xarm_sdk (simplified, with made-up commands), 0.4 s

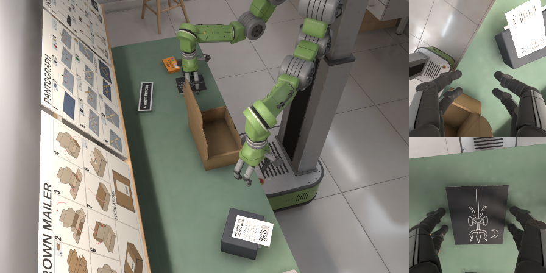R 440 -118 813, -1 0 -100, 6 100 0, 117, tips 19 -66 147, 18 67 146, -18 67 146, -18 -67 147. L 389 511 954, 0 0 -100, 85 53 0, 59, tips 18 37 146, 18 -37 146, -18 -37 147, -18 37 147. Base. Camera 697 1133 1919, -16 -63 -76, -97 26 -1
right.set_servo_cartesian([440.5, -117.9, 813.1, -180.0, -0.3, 176.3])
right.set_gripper_position(790)
right.move_thumb(18.6, -66.5, 146.7)
right.move_index(18.4, 66.8, 146.4)
right.move_middle(-18.4, 66.5, 146.4)
right.move_ring(-18.4, -67.0, 146.5)
left.set_servo_cartesian([388.5, 510.8, 953.6, 179.9, 0.2, 121.8])
left.set_gripper_position(396)
left.move_thumb(18.2, 37.5, 146.5)
left.move_index(18.4, -37.3, 146.4)
left.move_middle(-18.4, -37.2, 146.7)
left.move_ring(-18.4, 37.3, 146.6)
base.move(0.0, 0.0, 0.0)

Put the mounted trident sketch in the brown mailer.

right.set_servo_cartesian([439.8, -118.9, 810.8, -179.9, -0.2, 176.3])
right.set_gripper_position(693)
right.move_thumb(18.6, -60.5, 146.6)
right.move_index(18.4, 57.3, 146.2)
right.move_middle(-18.4, 57.3, 146.2)
right.move_ring(-18.4, -58.2, 146.3)
left.set_servo_cartesian([388.9, 510.6, 953.5, 179.8, 0.2, 121.8])
left.set_gripper_position(399)
left.move_thumb(18.2, 36.9, 146.5)
left.move_index(18.4, -37.6, 146.4)
left.move_middle(-18.4, -37.2, 146.8)
left.move_ring(-18.4, 37.2, 146.6)
base.move(0.1, -0.1, 0.0)
